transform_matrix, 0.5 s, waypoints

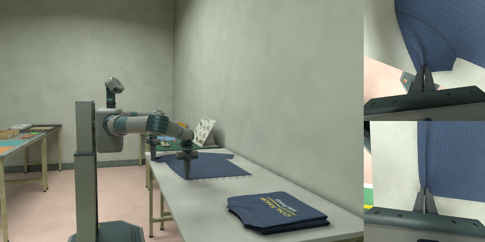R 501 -374 15, 0 0 -100, 100 0 0, 5. L 362 111 15, 0 0 -100, 52 -85 0, 4. Base. Camera 96 -1785 520, 25 96 -11, 97 -25 1
right matrix: 0.005 1.000 0.000 0.501 1.000 -0.005 -0.004 -0.374 -0.004 0.000 -1.000 0.015; gripper: 0.005
left matrix: 0.851 0.524 0.000 0.362 0.524 -0.851 -0.003 0.111 -0.001 0.002 -1.000 0.015; gripper: 0.004
base: 0.000 0.000 0.000

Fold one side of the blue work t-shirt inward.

right matrix: 0.005 1.000 0.000 0.505 1.000 -0.005 -0.003 -0.375 -0.003 0.000 -1.000 0.014; gripper: 0.000
left matrix: 0.856 0.517 0.001 0.364 0.517 -0.856 0.007 0.111 0.004 -0.005 -1.000 0.019; gripper: 0.006
